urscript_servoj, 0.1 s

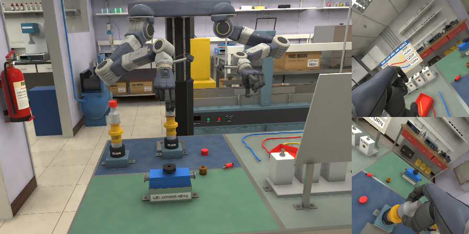R joints 37 56 -75 100 26 -88 55, 535 -133 200, 0 1 -100, 99 -11 0, 30, tips 16 25 124, 23 70 125, 6 70 125, -10 43 56, -22 41 51. L joints 72 68 -118 122 -15 -57 88, 499 209 213, 52 0 -85, -85 0 -52, 34, tips 16 -13 109, 15 -81 110, 6 -44 74, -9 -40 66, -21 -39 59. Torso joints 707. Base. Camera 1572 -254 488, -94 13 -30, 14 99 -3
servoj([0.6476, 0.9743, -1.3089, 1.7516, 0.4574, -1.5279, 0.9657]) # right
rq_move(175) # right
set_thumb([0.016, 0.025, 0.124]) # right
set_index([0.023, 0.070, 0.125]) # right
set_middle([0.006, 0.070, 0.125]) # right
set_ring([-0.010, 0.043, 0.056]) # right
set_little([-0.022, 0.041, 0.051]) # right
servoj([1.2562, 1.1854, -2.0617, 2.1207, -0.2558, -0.9970, 1.5359]) # left
rq_move(164) # left
set_thumb([0.016, -0.013, 0.109]) # left
set_index([0.015, -0.081, 0.110]) # left
set_middle([0.006, -0.044, 0.074]) # left
set_ring([-0.009, -0.040, 0.066]) # left
set_little([-0.021, -0.039, 0.059]) # left
set_torso([0.707])
set_base([0.000, 0.000, 0.0000])

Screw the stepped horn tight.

servoj([0.5341, 0.9732, -1.2780, 1.7067, 0.3481, -1.7041, 1.2206]) # right
rq_move(215) # right
set_thumb([0.016, 0.037, 0.122]) # right
set_index([0.023, 0.065, 0.124]) # right
set_middle([0.006, 0.063, 0.123]) # right
set_little([-0.021, 0.041, 0.051]) # right
servoj([1.2550, 1.1859, -2.0604, 2.1221, -0.2546, -0.9987, 1.5350]) # left
rq_move(163) # left
set_thumb([0.015, -0.013, 0.109]) # left
set_index([0.015, -0.081, 0.111]) # left
set_ring([-0.010, -0.040, 0.065]) # left
set_base([0.000, 0.000, 0.0001])
